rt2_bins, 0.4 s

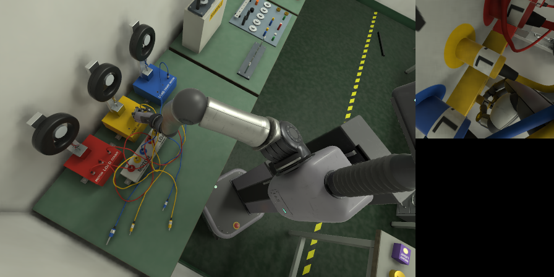R 354 -585 80, -23 -86 -45, 97 -26 0, 2, tips 11 29 89, 15 49 92, 5 38 53, -9 36 47. Base. Camera 428 -128 891, -31 -24 -92, -86 48 17

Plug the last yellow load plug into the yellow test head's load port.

0 130 127 135 128 128 128 255 128 128 128 128 128 128 128 128 128 128 128 128 128 128 128
